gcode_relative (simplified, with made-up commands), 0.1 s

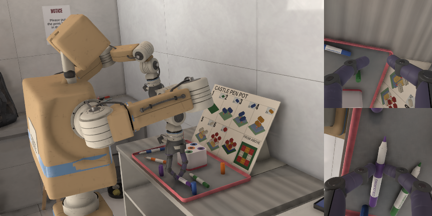R 346 -97 832, 0 1 -100, 96 27 0, 9, tips 0 -11 146, 0 15 146. L 481 270 956, 22 0 -98, 92 32 20, 25, tips 0 21 146, 0 -20 146. Base. Camera -197 -1173 1439, 41 87 -27, 89 -44 -7

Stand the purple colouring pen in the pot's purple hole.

T1 G91 G1 X7.7 Y3.7 Z16.9 A4.1 B0.0 C-0.5 S0.0
